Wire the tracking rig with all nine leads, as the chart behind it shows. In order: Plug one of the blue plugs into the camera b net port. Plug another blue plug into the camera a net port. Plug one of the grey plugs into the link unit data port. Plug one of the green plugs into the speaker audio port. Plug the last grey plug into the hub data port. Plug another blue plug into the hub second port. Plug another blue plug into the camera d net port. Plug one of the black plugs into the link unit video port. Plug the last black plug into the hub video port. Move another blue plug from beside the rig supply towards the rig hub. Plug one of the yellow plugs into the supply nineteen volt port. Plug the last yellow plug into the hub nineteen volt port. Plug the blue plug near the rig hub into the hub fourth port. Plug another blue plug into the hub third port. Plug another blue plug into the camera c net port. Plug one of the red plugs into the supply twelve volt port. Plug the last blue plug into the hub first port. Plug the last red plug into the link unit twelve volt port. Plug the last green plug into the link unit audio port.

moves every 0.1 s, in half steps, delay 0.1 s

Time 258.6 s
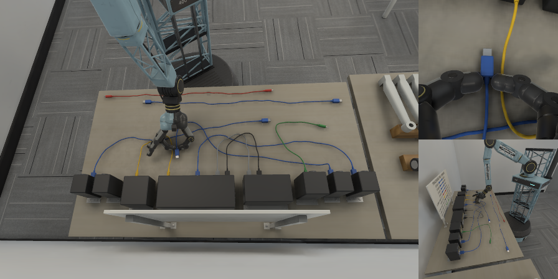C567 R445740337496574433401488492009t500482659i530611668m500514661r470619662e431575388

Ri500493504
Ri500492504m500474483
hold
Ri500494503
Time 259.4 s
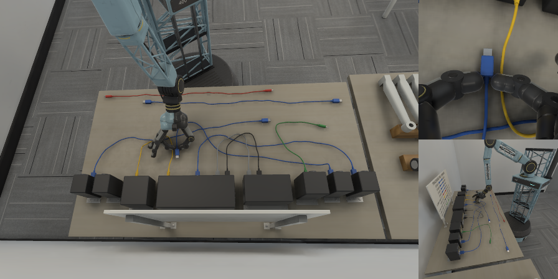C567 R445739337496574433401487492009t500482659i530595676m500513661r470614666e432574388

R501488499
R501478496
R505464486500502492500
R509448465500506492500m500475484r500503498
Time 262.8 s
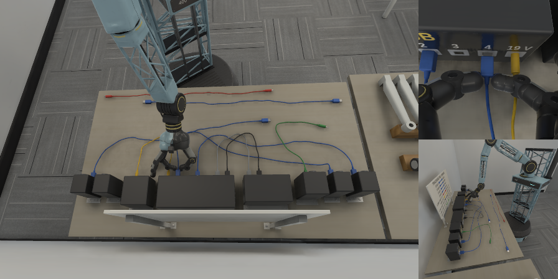C567 R449731312497573432400499504009t500482659i530594676m500514661r470607671e434571389

R498500485500508500500t500517490m500475484
R498502485499508501500t500517489m500474483
R498502482499508501500
R496502480500508500500
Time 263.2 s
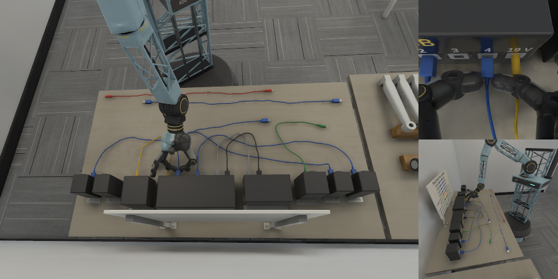C567 R450731311493573432400499508009t500482659i530595676m500514661r470607671e437571388

R495502485500508500500
R495500493500502500500
R496498502500498500500
R496498502500498500500
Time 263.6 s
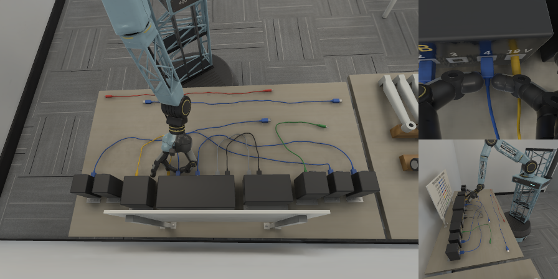C567 R450732311491573433401499511009t500482659i530595676m500514662r470607671e439571388

hold
hold
Rt500509495m500486492
R499500501t500501500m500499500
Rt500499500m500501500
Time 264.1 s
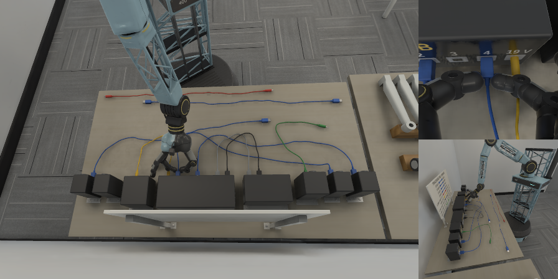C567 R449731311492573433401498510009t500482659i530595676m500514662r470607671e439571388

hold
Rt500498500m500502500
Rm500502500
Rt500494500i500502499m500505500r500501499
Rt500493499i500515492m500506499r500508494
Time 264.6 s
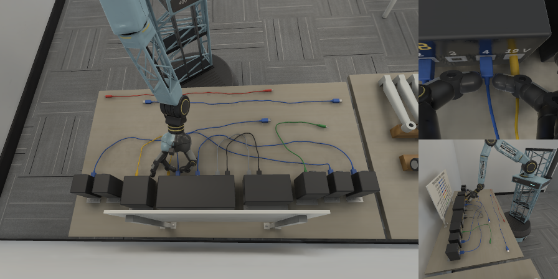C567 R449731311492573433401498511012t500480659i530595676m500516662r470607671e439571388

Rt500495499i500517491r500511492
Rt500500499i500519488m500502499r500511492
Ri500516489
Ri500513490m500500499r500509492
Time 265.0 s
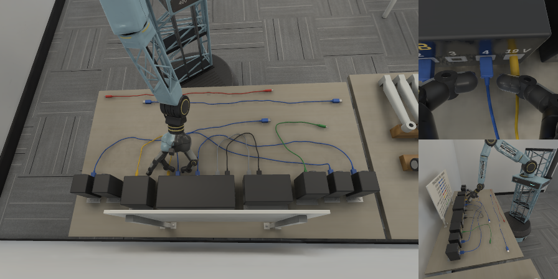C567 R449731311492573433401498511023t500475658i530611668m500521661r470615666e439571388

R500498508t500502500r500507494
R503494524t500501500i500503497r500506494
R517488547i500503497r500503497
R540480570r500502498
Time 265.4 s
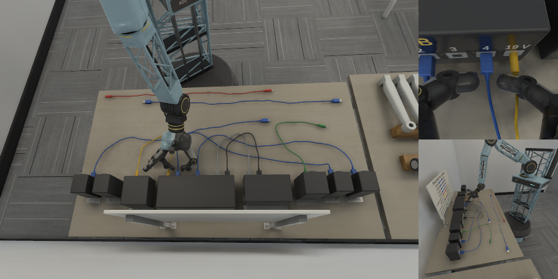C567 R449731313492574433401499511021t500477658i530622660m500521660r470623659e438570389

R556466582500498500500i500504496
R556444582500494500500e537438533
R559444572500482503500e528440535
R571462555500464503500i500503497e503458527
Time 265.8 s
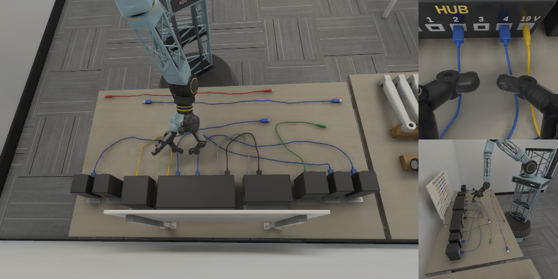C567 R460723330493573432400499508021t500477658i530622660m500521660r470625657e444560394

R579478541501452501500
R577486534501446501500
R576490532500444500500i500503497
R573494530500446500500
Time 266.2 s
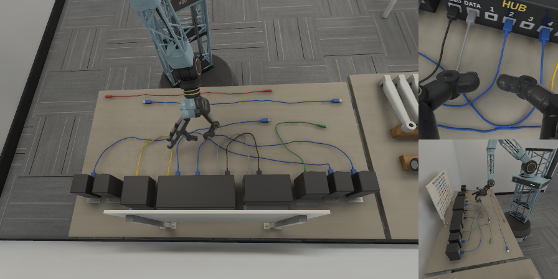C567 R476717340513574434403496476021t500477658i530621661m500521660r470625657e444554398

R570498527500444500500
R568500526500444500500i500503497
R565502526500444500500
R567504527499444499500i500503497
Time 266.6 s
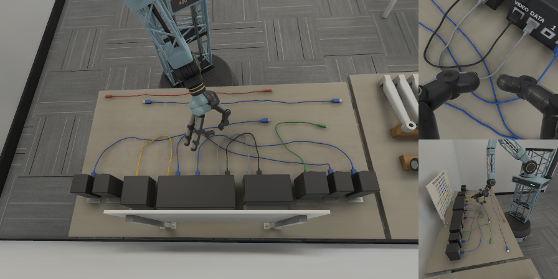C567 R494716348540574446423494436021t500477658i530619662m500521660r470625657e435555399

R567504527499444499500i500503497
R565504526500442500500i500503497
R565504529500444500500i500503497e429548490
R562506526499448499500
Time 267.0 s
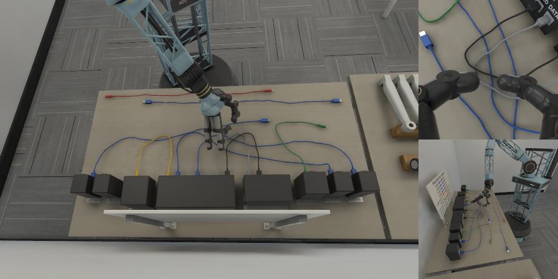C567 R508717354556574463452493413021t500477658i530617664m500521660r470625657e427560397

R557508524499454499500i500505496
R539510516499466499500i500506495e412586491
R527512508499476499500e416588495
R525516508500480500500i500505496
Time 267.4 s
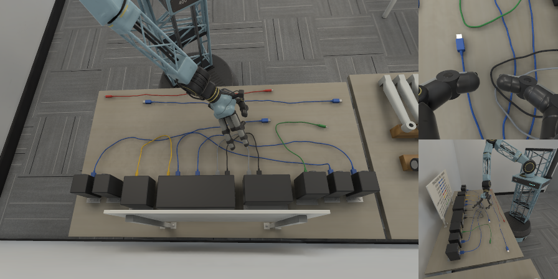C567 R519719360565574482483492402021t500477658i530618663m500521660r470625657e412573395

R522516509500482500500i500505496
R523514507499482499500i500505496
R533520511499478499500i500503497e442622496
R541528517499472499500e470616489
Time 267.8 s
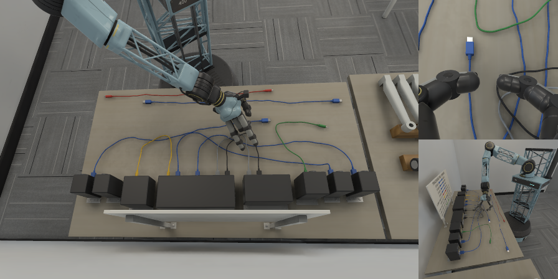C567 R525722362567574492497491400021t500477658i530623659m500521660r470625657e396595394

R544532520500472500500e496594483
R536526516500478500500e512564484
R523516510501486499500e509538490
R510506504e504518496
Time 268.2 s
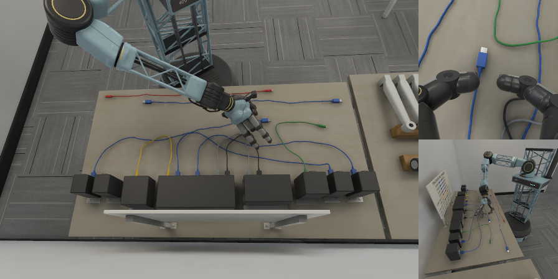C567 R533728366567574504517491402021t500477658i530624657m500521660r470625657e394615391

R503502503500500500500e497504500
R500500500
hold
R503502500t500499500m500501500
